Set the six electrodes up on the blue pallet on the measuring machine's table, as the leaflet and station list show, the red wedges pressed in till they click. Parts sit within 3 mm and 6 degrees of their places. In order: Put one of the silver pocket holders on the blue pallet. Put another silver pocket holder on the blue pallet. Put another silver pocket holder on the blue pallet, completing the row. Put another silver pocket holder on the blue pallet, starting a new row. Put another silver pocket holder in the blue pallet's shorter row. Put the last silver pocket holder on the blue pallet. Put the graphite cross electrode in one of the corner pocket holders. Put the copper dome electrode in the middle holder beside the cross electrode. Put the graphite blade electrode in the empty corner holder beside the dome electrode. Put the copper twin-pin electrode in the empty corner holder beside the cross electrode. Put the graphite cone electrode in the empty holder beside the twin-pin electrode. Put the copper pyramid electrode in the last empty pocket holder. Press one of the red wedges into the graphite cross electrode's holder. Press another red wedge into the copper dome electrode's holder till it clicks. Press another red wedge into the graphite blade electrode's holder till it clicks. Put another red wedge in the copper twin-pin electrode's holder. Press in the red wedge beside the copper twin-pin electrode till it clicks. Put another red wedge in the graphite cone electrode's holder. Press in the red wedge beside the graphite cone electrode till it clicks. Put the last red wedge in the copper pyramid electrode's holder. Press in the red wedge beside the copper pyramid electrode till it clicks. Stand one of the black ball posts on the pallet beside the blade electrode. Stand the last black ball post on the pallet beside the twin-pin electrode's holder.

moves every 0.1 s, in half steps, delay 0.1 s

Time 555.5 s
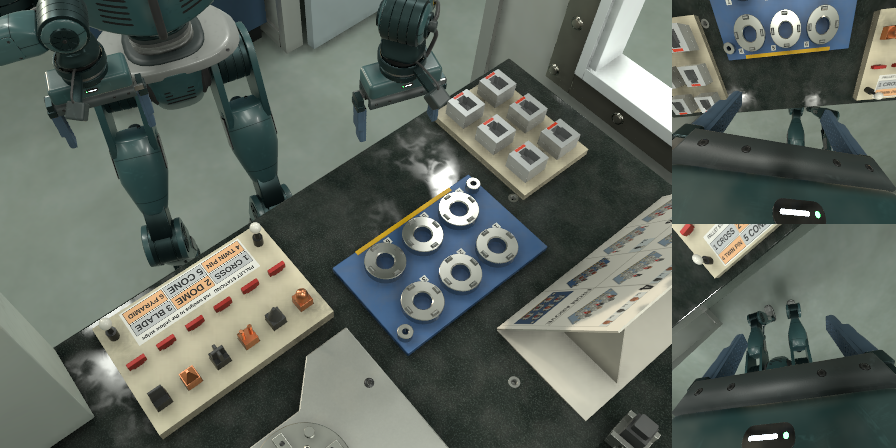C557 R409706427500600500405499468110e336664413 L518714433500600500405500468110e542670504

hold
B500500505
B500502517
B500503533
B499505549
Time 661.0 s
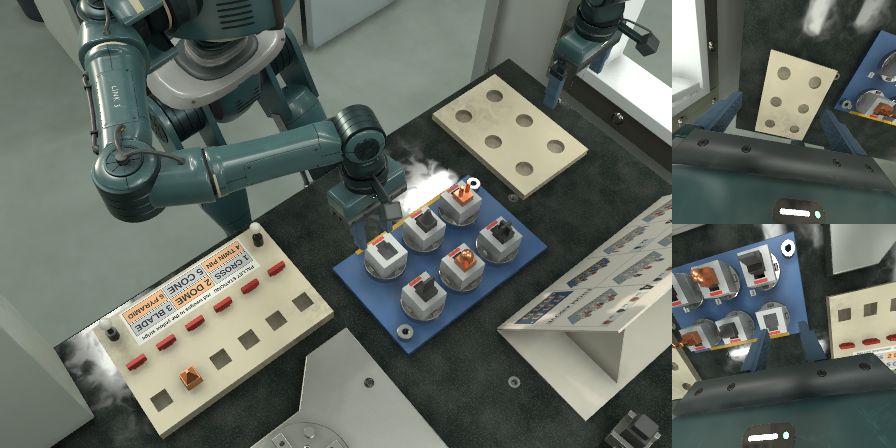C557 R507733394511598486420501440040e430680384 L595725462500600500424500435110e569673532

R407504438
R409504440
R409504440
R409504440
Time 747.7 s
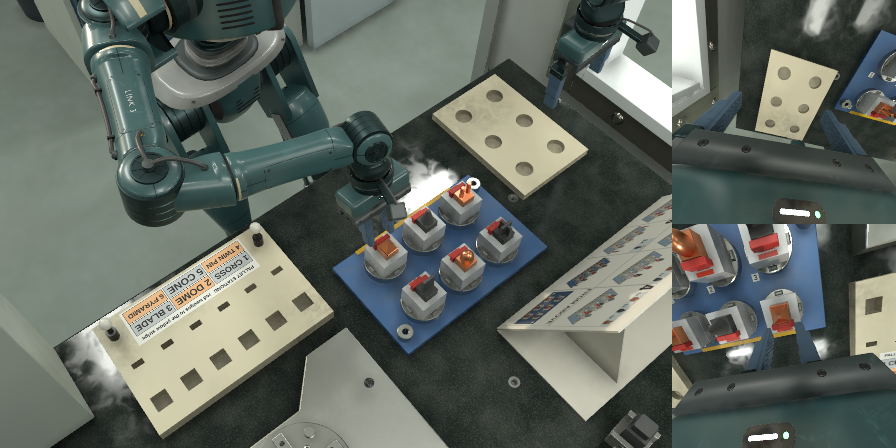C557 R512745403511598486420500440035e435686386 L595725462500600500424500435110e569674532

hold
R502504498
R504510494
R506516492
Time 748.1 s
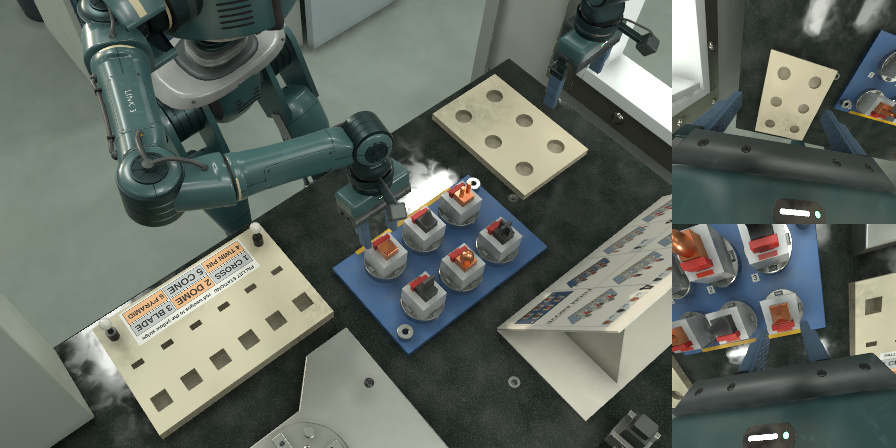C557 R512745403511598486420500440044e435686386 L595725462500600500424500435110e569674532

R506516492
R504512496
hold
hold
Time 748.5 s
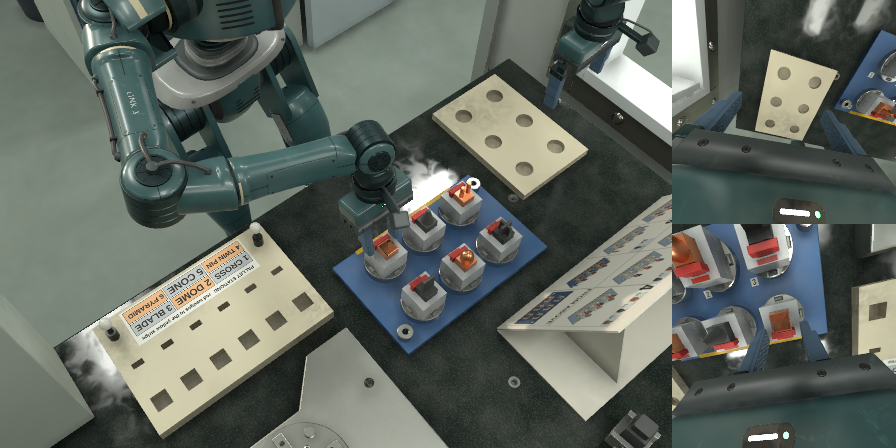C557 R513748402511598486420500440044e436687386 L595725462500600500424500436110e569674532

R502500500500500500460
R502500500500500500460
R500500500500500500460
hold
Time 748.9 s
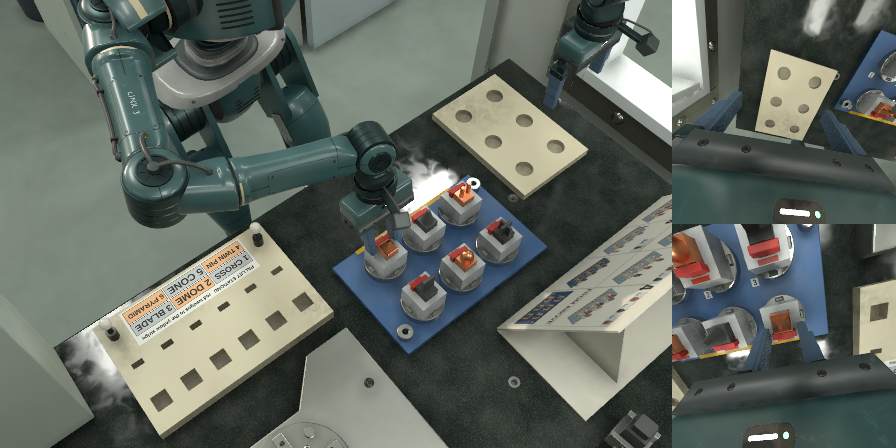C557 R513749401511598486420500440032e436687386 L595725462500600500424500436110e569674532

hold
R500496500
R500492500
R500490500
hold
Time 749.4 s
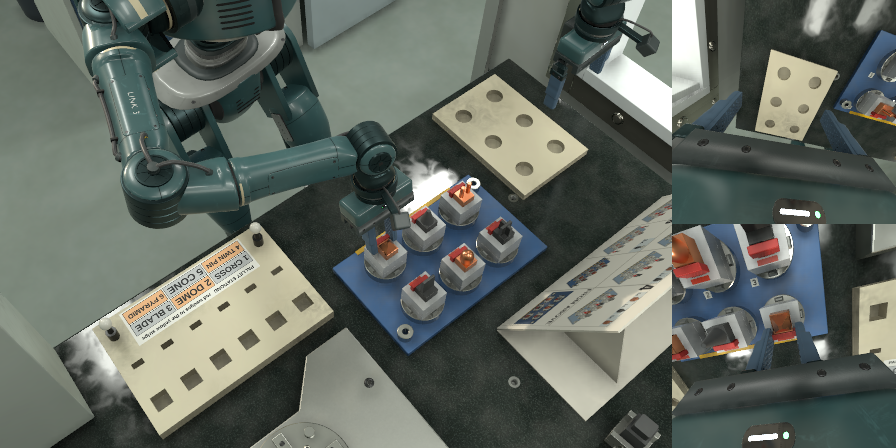C557 R513748401510598486420500440031e436687386 L595725462500600500424500435110e569674532

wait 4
R500496500
hold
R500496500500500500500
hold
hold
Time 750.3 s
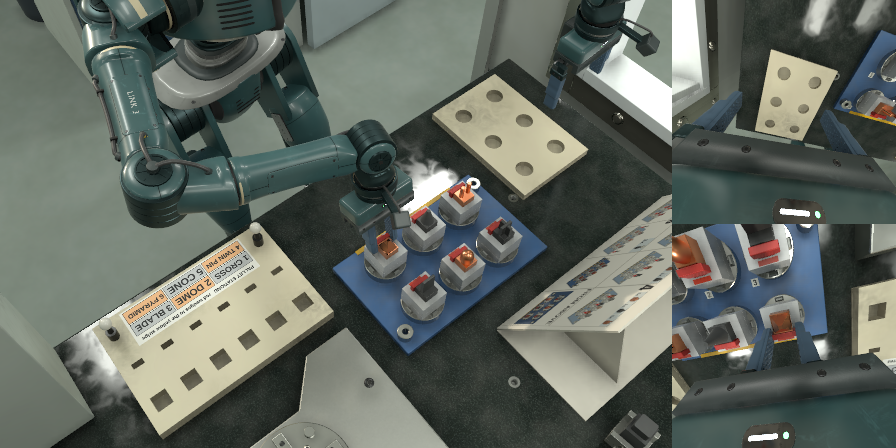C557 R513748401510599486420500440031e436687386 L595725462500600500424500435110e569674532

R500502500
R500508500500500500513
hold
R498504502
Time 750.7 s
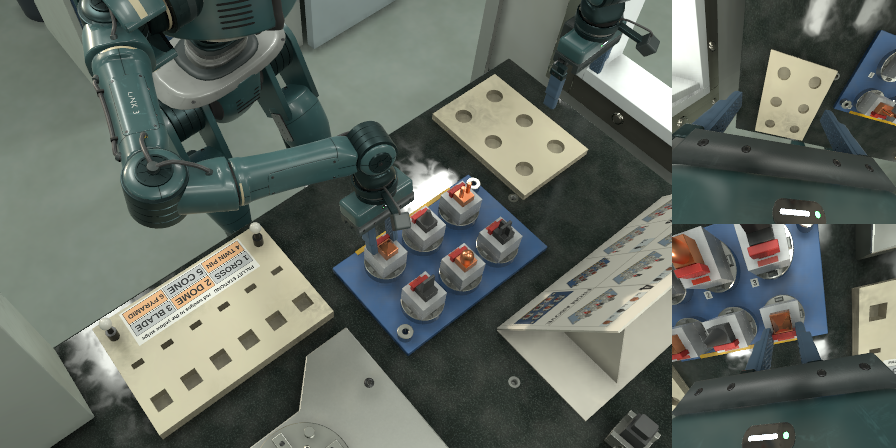C557 R513748401510599486420500440036e436687386 L595725462500600500424500435110e569674532

hold
R500500500
R500486500
R500468500
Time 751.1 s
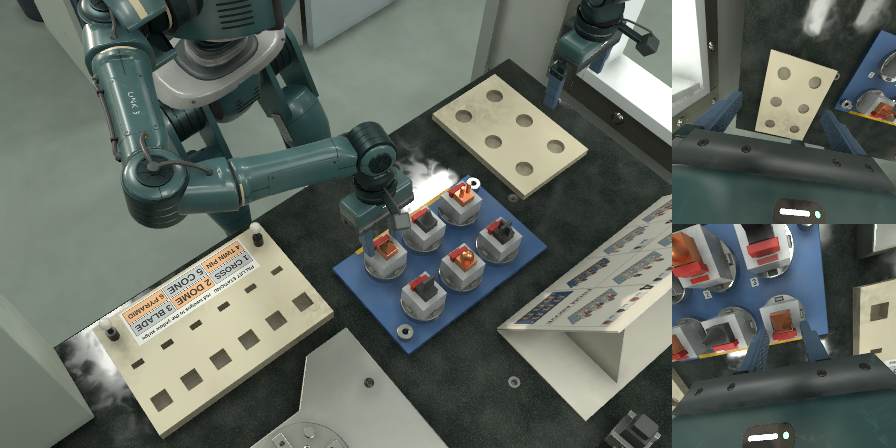C557 R513749401510599486420500440044e436687386 L595725462500600500424500436110e569674532

R500448500
R498438498
R484442493
R461456486500500500490
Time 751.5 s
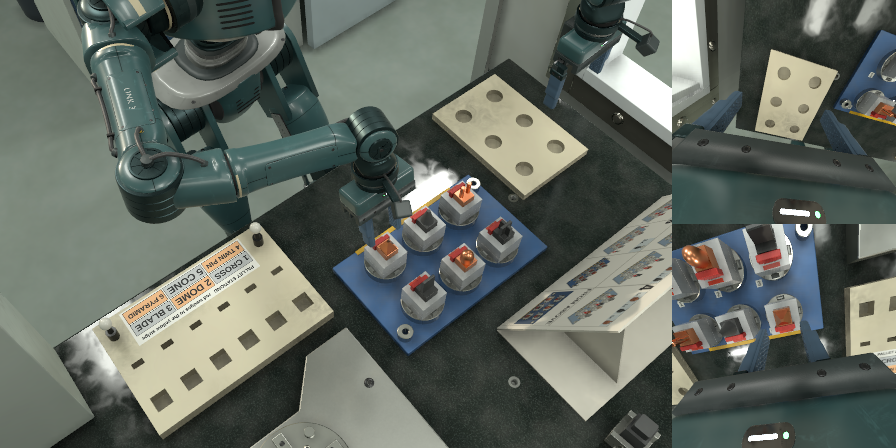C557 R513739401511598486420500440044e435683386 L595725462500600500424500435110e569674532

R431474477
R409488470502500502500
R398496466e393494487
R396500464502500502500e392494495
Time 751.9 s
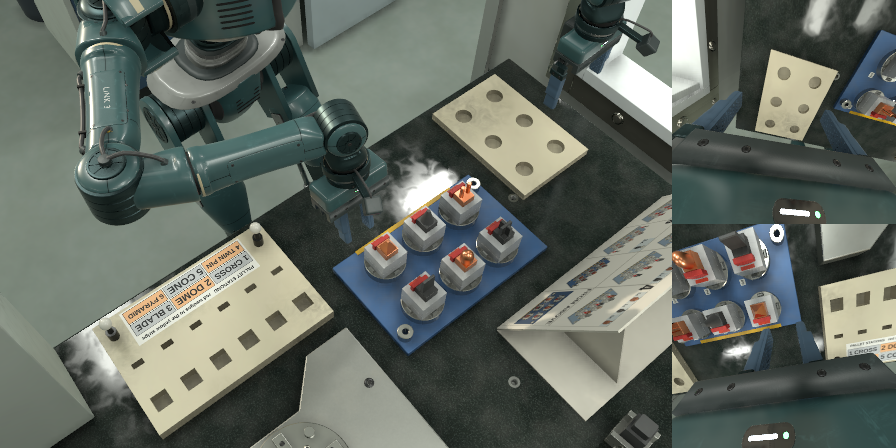C557 R500733397510599487420500440034e422680383 L595725462500600500424500436110e569674532

R396504466504500504500
R396504464
R394504465
R396504464502500502500
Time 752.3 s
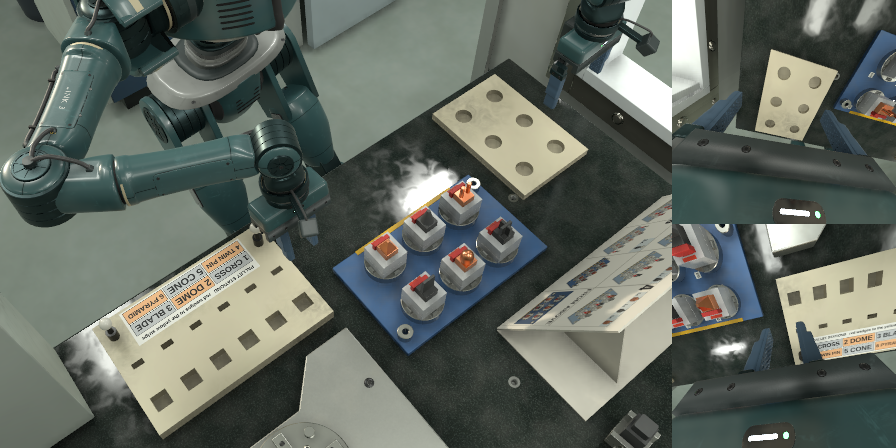C557 R478733390509599489420500440034e398680383 L595725462500600500424500435110e569674532

R396504464502500504500
R396504466
R394504467502500504500
R394502465
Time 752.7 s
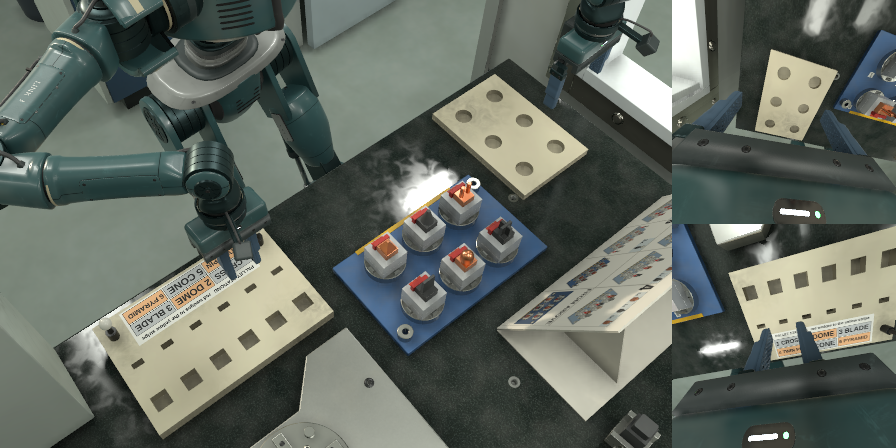C557 R456734382508599490420500439034e376681390 L595725462500600500424500435110e569674532

R396502464502500502500
R394504465502500502500
R394504465502502504500
R394504467
